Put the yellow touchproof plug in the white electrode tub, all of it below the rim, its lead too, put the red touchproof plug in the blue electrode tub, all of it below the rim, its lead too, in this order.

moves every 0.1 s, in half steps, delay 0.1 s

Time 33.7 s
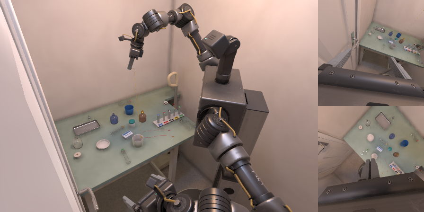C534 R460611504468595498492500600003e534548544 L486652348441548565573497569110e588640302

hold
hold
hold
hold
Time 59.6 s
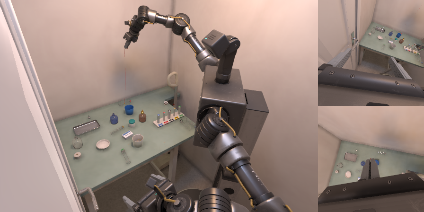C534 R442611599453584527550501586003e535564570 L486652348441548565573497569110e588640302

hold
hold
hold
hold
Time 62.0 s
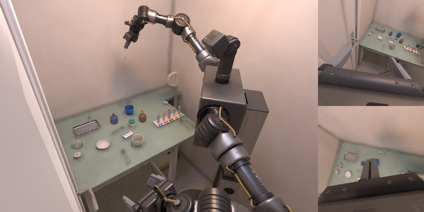C534 R442611599453584527550501586003e535564570 L486652348441548565573497569110e588640302

R500522497e501516513
R502538496e502526526
R500552494
R496560484
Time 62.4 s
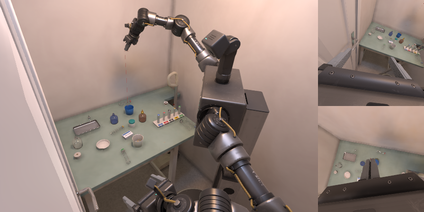C534 R442616598454584528551500586003e534567573 L486652347441548565573497569110e588640302

R494558470
R506552456500498500500
R524548453
R546546479
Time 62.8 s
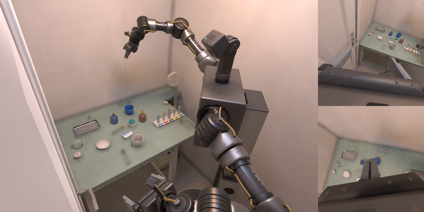C534 R443628591454584528551499586003e535572577 L486652348441548565573497569110e588640302

R557546517
R545548557
R520550577
R482550577499500499500
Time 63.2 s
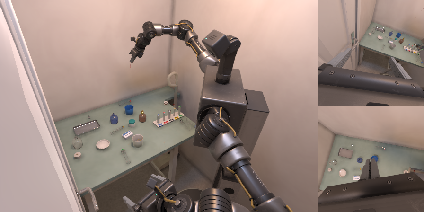C534 R452638596454584527550500586003e543576586 L487652348441548565573497569110e588640302

R450550563e456546500
R428548532500502497500
R419550502
R429548468
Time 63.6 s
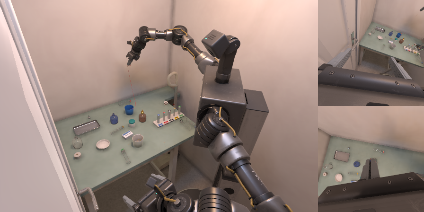C534 R441648607455585527551500586003e536585586 L486652348441548565573497569110e588640302

R448548442
R480544426
R511546424
R544546439
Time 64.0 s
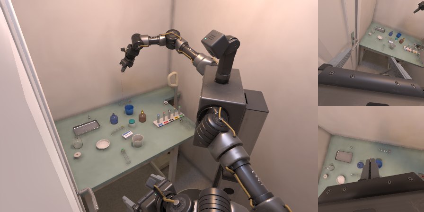C534 R433658595455585528551499586003e525590580 L486652348441548565573497569110e588640302

R566548463497498500500
R575546495
R570548528497500497500e556516546
R550550557
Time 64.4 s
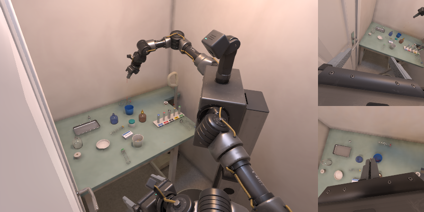C534 R446667590455585527551500586003e532593587 L486652348441548565573497569110e588640302

R524550573
R489550573e502552517
R461548564
R436550540
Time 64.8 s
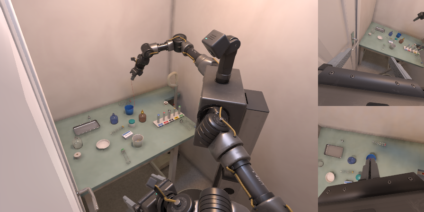C534 R449678603456586526551500586003e538600593 L487652348441548565573497569110e588640302

R425548510500500500500
R429548474
R442546447
R473546430
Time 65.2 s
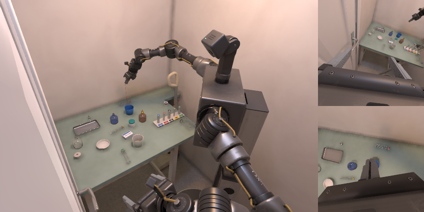C534 R435688604457586526551500586003e525609586 L486652348441548565573497569110e588640302

R504546425500500500500
R537546438
R559546458499500499500
R571548491
